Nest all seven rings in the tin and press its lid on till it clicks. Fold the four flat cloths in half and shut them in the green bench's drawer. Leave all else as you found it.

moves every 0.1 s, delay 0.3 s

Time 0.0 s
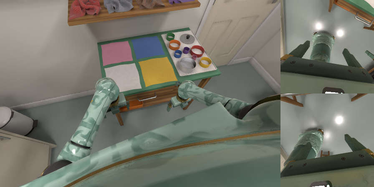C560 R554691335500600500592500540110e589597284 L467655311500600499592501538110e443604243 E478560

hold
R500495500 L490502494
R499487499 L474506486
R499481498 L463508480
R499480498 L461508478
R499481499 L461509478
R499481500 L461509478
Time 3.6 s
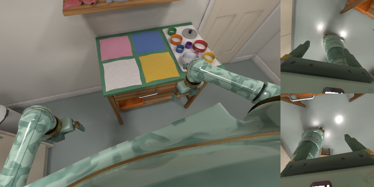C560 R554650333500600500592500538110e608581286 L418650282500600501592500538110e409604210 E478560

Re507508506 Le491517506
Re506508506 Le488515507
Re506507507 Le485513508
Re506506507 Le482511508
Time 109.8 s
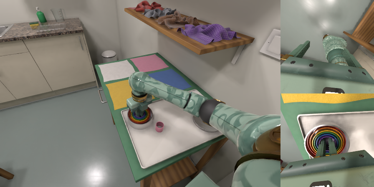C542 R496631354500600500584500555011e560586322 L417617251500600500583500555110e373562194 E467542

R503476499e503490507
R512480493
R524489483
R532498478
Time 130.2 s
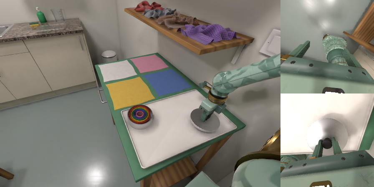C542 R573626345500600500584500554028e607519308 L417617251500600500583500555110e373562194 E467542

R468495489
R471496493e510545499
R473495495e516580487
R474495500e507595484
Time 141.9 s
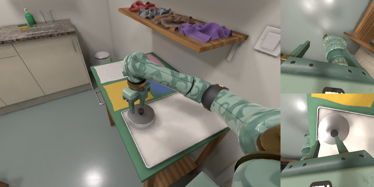C542 R493608347500600500567500574050e561575330 L417617251500600500583500555110e374562192 E467542

R500499499 B525539458
B526541455
B528544452
B529545450
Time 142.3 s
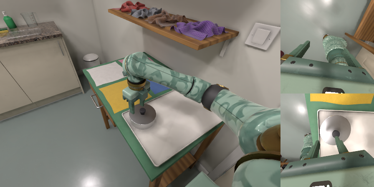C542 R493608347500600501567500574050e561575330 L417617251500600500583500555110e375562192 E467542

B531547448
B531549448
B532550447
B532549447
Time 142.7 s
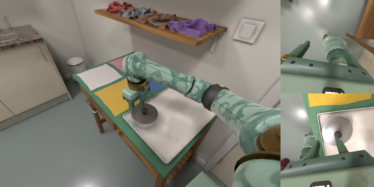C542 R493608347500600500567500574050e562575330 L417617251500600500583500555110e376562191 E467542

B532549446
B532549445
B531548447
B530547449
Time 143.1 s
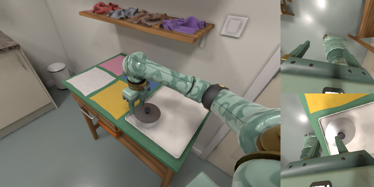C542 R493608347500600500567500574050e562575331 L417617251500600500583500555110e376562191 E467542

B529546450
B529545451
R500500500 B527543454
B526540457
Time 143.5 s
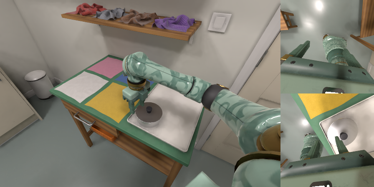C542 R493608347500600500567500574050e562575330 L417617251500600500583500555110e376562191 E467542

B524538459
B522535462
B519531466
B517527471
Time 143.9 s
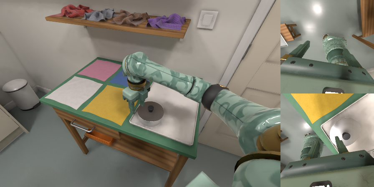C542 R493608347500600500567500574050e562575330 L417617251500600500583500555110e376562192 E467542

B515525474
B513521478
B510517482
B507512487
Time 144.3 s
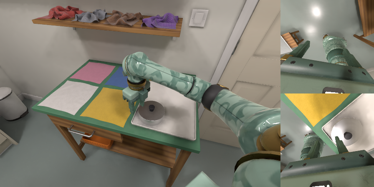C542 R493608347500600500567500574050e561575330 L417617251500600500583500555110e374562192 E467542

B505508491
hold
B501503497
B502508494
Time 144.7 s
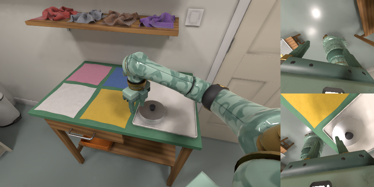C542 R493608347500600500567500574050e561575329 L417617251500600500583500555110e373562193 E467542

B504515489
B506522484
B508529479
B510535474
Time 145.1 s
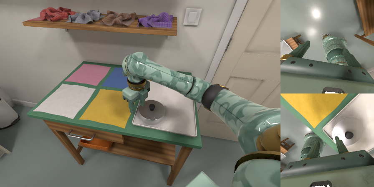C542 R493608347500600500567500574050e560575329 L417617251500600500583500555110e373562193 E467542

B512540470
B513545466
B515550462
B517556458
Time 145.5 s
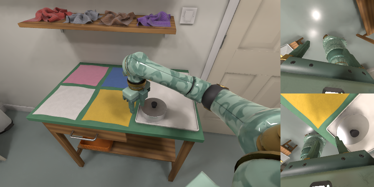C542 R493608347500600500567500574050e561575330 L417617251500600500583500555110e375562193 E467542

B518560455
B519563453
B520566451
B521567449
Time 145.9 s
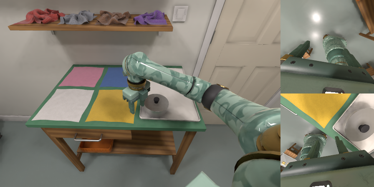C542 R493608347500600500567500574050e562575331 L417617251500600500583500555110e376562192 E467542

B522569448
B522570447
B521569448
B522569448
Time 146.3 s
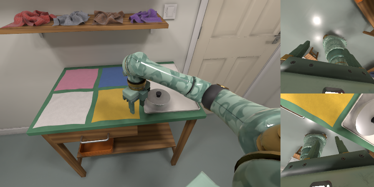C542 R493608347500600500567500574050e562575331 L417617251500600500583500555110e377562192 E467542

B521567450
B520566450
B519563452
B518560455
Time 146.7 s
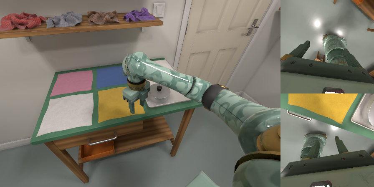C542 R493608347500600501567500574050e562575331 L417617251500600500583500555110e377562192 E467542

B517556458
B516552461
B514547465
B512541469
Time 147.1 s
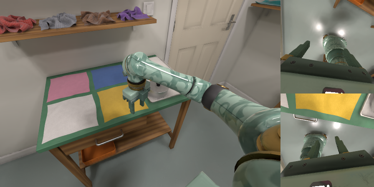C542 R493608347500600500567500574050e562575331 L417617251500600500583500555110e376562193 E467542

B510535473
B508528478
B506522484
B504516489
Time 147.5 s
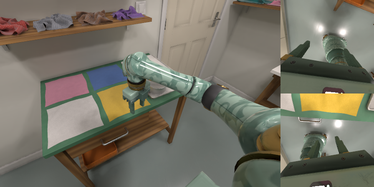C542 R493608347500600500567500574050e562575330 L417617251501600500583499555110e375562193 E467542

B503509493
hold
hold
hold
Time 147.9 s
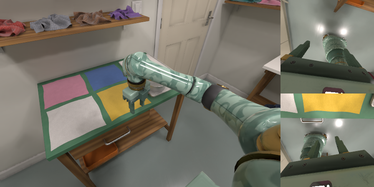C542 R493608347500600500567500574050e561575329 L417617251501600500583499555110e374562193 E467542

hold
hold
hold
hold
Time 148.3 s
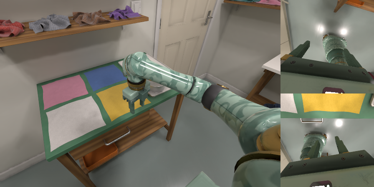C542 R493608347500600500567500574050e561575329 L417617251500600500583500555110e373562193 E467542

E505500
E526503
E556507
E582510
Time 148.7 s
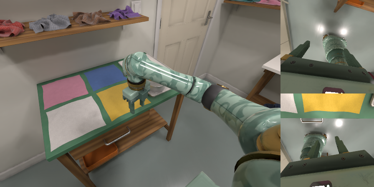C542 R493608347500600500567500574050e561575329 L417617251500600500583500555110e373562194 E467542

E588511
E572508
hold
hold
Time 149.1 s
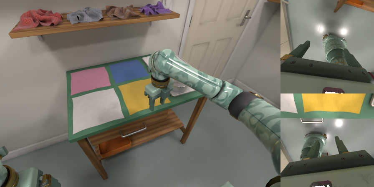C543 R521608345500600500583500556050e583574312 L424617269500600500594500534110e368561224 E481544

hold
hold
hold
hold
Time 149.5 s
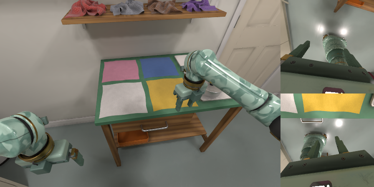C545 R543607338500600500592500539050e597574294 L434616283500600500599500515110e370561250 E492545

hold
R497506497503493499497
R493513495506486499496
R492516494507483498500
R492516494508483498500
R491516494508483498500e492526484
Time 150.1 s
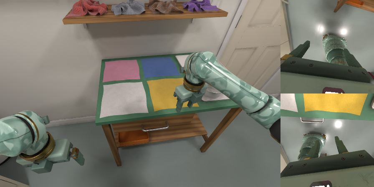C545 R543609338501600503589498545046e597575293 L434616283500600500599500515110e370561250 E492545

R491516493507483498497e491526482
R492515494507483498500
R492515494508483499500
R491515494508483499500
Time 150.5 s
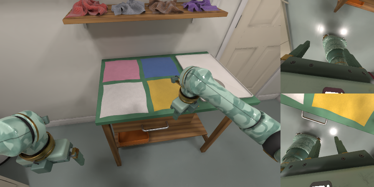C545 R539616335501599515575489566043e594585287 L434616283500600500599500515110e370561250 E492545

R491515494507483498496
R490516494507483498500
R490516494507484498500
R490518498508484497500
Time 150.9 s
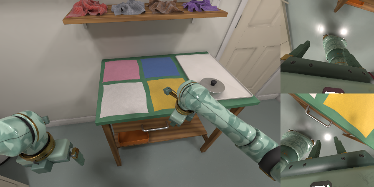C545 R535623333498597525555480581039e592594279 L434616283500600500599500515110e370561250 E492545

R490521502509485496496
R489523505509486495500
R489523505509486494500
R489522505509486495500
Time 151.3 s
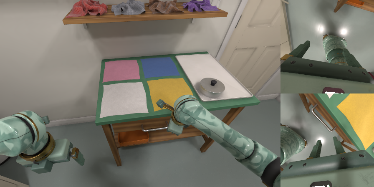C545 R531631332495593535534468589035e592598273 L434616283500600500599500515110e370561250 E492545

R489522504509486495496
R489522504509486495500
R489522505509486495500
R493519507508488495500
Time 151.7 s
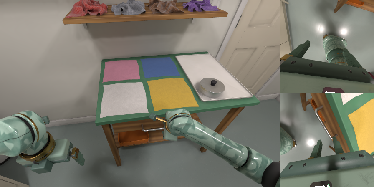C545 R526641334494588546512455588031e591600270 L434616283500600500599500515110e370561250 E492545

R497514508506490495500
R499507505503494497500
R500502502
hold
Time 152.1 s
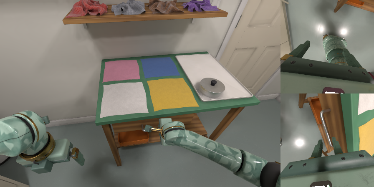C545 R522650336491583555491444582031e590600270 L434616283500600500599500515110e370561250 E492545

hold
R500507506
R499515511500501500500
R498518513
R498517512
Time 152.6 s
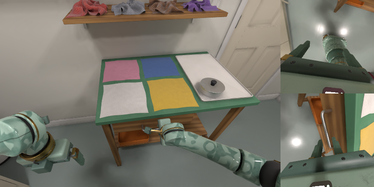C545 R522651338491582556487443581031e590600271 L434616283500600500599500515110e370561250 E492545

R499513510
R499509506
R500504502
hold
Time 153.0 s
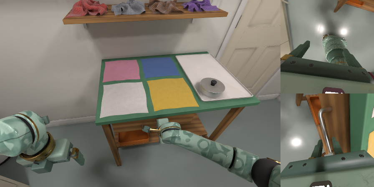C545 R521658343491582556487443581031e587601273 L434616283500600500599500515110e370561250 E492545

hold
R500500500500500500494
hold
hold
